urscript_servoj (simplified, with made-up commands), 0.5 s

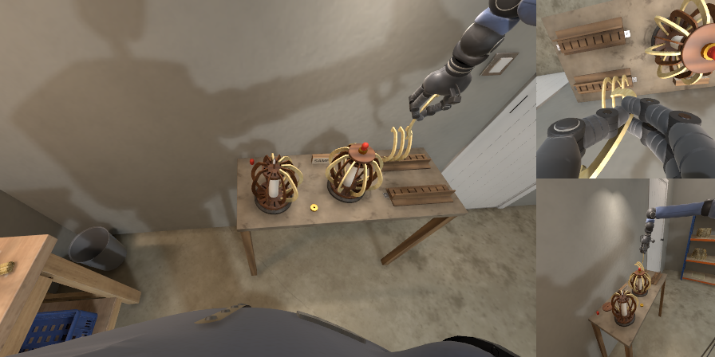R joints 106 55 -104 100 -80 -4 46, 833 -428 388, 24 -6 -97, 3 100 -5, 0, tips 0 -7 175, 15 4 176, -15 10 178. Torso joints 858. Base. Head 8 53. Camera 131 2 865, 60 9 -80, 14 -99 -1
servoj([1.8521, 0.9558, -1.8155, 1.7448, -1.3967, -0.0662, 0.8001])
rq_move(255)
set_thumb([0.000, -0.007, 0.175])
set_index([0.015, 0.004, 0.176])
set_middle([-0.015, 0.010, 0.178])
set_torso([0.858])
set_base([0.000, 0.000, 0.0000])
set_head([0.1364, 0.9210])

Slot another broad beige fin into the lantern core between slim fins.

servoj([2.0823, 0.6775, -2.1060, 1.8234, -1.2949, 0.1001, 1.4228])
set_thumb([0.000, 0.003, 0.170])
set_index([0.015, 0.000, 0.174])
set_middle([-0.015, -0.005, 0.171])
set_base([0.000, 0.000, 0.0003])
